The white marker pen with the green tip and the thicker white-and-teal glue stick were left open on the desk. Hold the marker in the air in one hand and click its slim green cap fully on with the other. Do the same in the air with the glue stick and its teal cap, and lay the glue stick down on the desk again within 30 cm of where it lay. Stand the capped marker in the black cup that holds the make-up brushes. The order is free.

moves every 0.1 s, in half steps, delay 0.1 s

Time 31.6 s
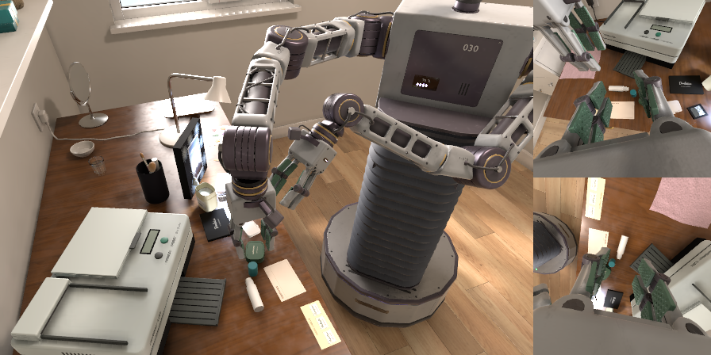C541 R486643367500600500405500467049e506581467 L502638395441567454438500579048e628640423

R503534503e509546490 L503536501e496538501
R503538503e509548490 L503538501e496540500
R503538501e509550490 L503540501e496540500
R503538501e509550490 L503540501e497540499
R503540503e507550491 L503540501e498540501
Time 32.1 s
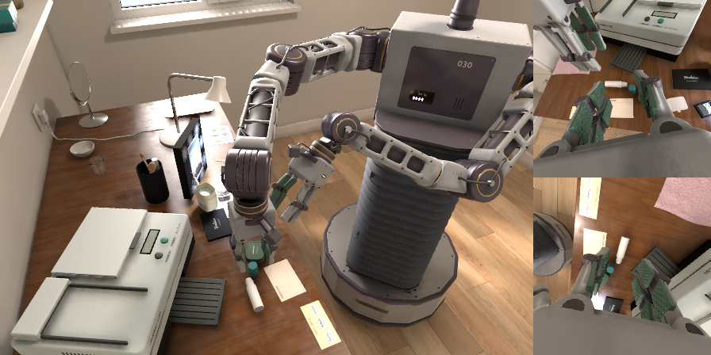C541 R486654367500600500405500467049e506593466 L502649395442567454438500579048e628651423

R505538502e507548491 L504538500e498540501
R503538503e507546491 L503536501e498538501
R503536503e509546490 L503536501e496538500
R503536501e509548490 L503536501e496540500
R503540501e509552490 L503540501e498542501
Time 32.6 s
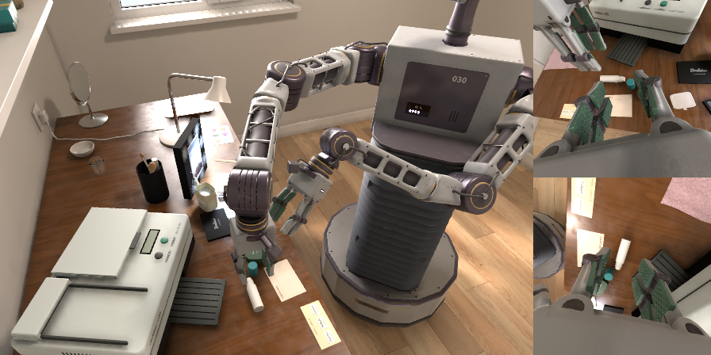C541 R486665367500600500405500467049e506604467 L502660395441567454438500579048e628662423

R503538503e507550491 L503538501e498540501
R503534503e507546491 L503534501e496538500
R503524503e509540490 L503524501e493534498
R505512502e508528488 L503512501
Re507512491
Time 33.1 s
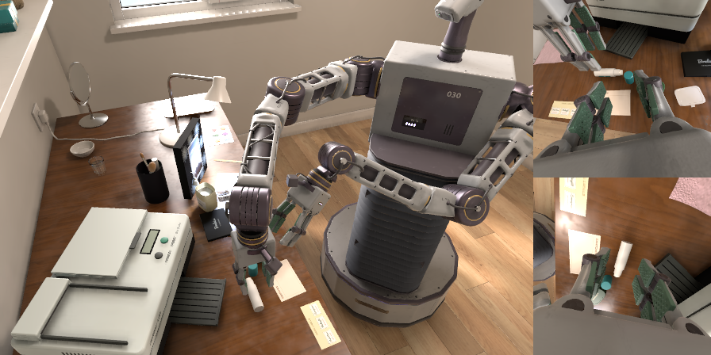C541 R486675367500600500405500467049e506614466 L502670395441567454438500579048e628673423

R503494501
hold
hold
hold
R503506501500500500494
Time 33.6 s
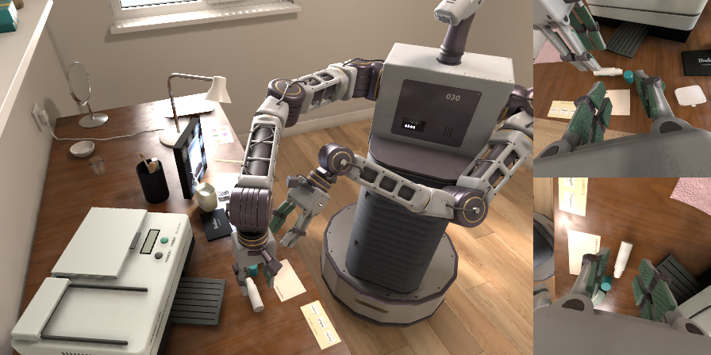C541 R486676367500600500405500467049e507615466 L502671395441567454438500579048e628674423

R503516501
R501534502
R501548502
R501556502
R503554501
